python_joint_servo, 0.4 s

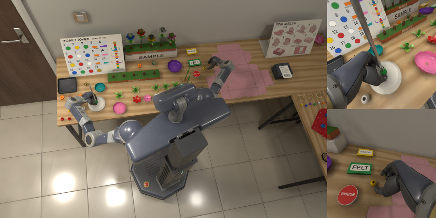R joints 67 44 -10 45 46 -66 -27, 458 -626 60, 23 35 -91, 83 -55 0, 25, tips 15 19 125, 15 74 125, 6 43 74, -10 40 66, -22 40 59. L joints 48 50 -58 44 86 -72 -48, 555 285 42, -23 -35 -91, -83 55 0, 9, tips 16 -29 124, 15 -63 125, 7 -44 67, -10 -41 60, -21 -40 54. Torso joints 591. Base. Camera -286 340 1685, 32 -26 -91, -47 -88 8
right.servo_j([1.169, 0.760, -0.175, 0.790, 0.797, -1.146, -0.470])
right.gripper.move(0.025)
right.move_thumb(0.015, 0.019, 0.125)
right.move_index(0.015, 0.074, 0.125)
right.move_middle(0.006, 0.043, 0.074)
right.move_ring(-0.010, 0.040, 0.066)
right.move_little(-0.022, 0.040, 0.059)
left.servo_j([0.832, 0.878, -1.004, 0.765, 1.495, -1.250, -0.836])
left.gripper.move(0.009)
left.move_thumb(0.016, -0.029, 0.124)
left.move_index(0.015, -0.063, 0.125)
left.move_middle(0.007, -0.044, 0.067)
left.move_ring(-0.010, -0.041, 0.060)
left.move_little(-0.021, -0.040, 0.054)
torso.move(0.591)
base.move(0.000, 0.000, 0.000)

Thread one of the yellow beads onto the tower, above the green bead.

right.servo_j([1.158, 0.745, -0.172, 0.770, 0.801, -1.116, -0.488])
right.move_middle(0.006, 0.043, 0.075)
right.move_ring(-0.010, 0.040, 0.067)
right.move_little(-0.021, 0.040, 0.058)
left.servo_j([0.829, 0.880, -1.004, 0.764, 1.495, -1.249, -0.835])
left.gripper.move(0.000)
left.move_thumb(0.016, -0.034, 0.123)
left.move_index(0.015, -0.058, 0.124)
left.move_middle(0.007, -0.044, 0.068)
